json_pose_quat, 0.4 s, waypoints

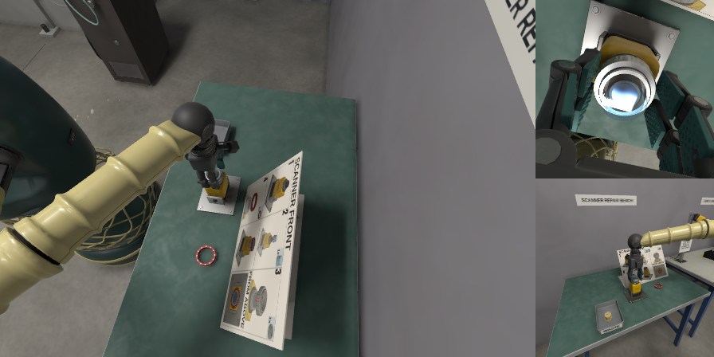R 688 -242 142, 0 0 -100, -25 -97 0, 54. Camera 792 -607 813, 7 44 -89, 99 -12 2
{"arm": {"position": [0.688, -0.242, 0.142], "rotation": [0.002, -0.992, 0.124, -0.001], "gripper": 0.054}}

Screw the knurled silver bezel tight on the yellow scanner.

{"arm": {"position": [0.688, -0.241, 0.141], "rotation": [0.004, -0.961, 0.275, -0.004], "gripper": 0.043}}
